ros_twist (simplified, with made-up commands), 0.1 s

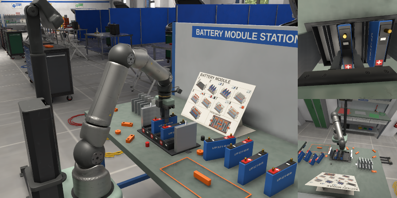R 512 184 100, 0 0 -100, 0 -100 0, 27. Base. Camera -232 -885 634, 49 81 -31, 85 -52 -2

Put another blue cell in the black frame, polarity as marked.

twist: {linear: {x: -0.004, y: 0.000, z: -0.027}, angular: {x: 0.00, y: 0.00, z: 0.00}}
gripper: {position: 0.000}
cmd_vel: {linear: {x: 0.000, y: 0.000}, angular: {z: 0.00}}
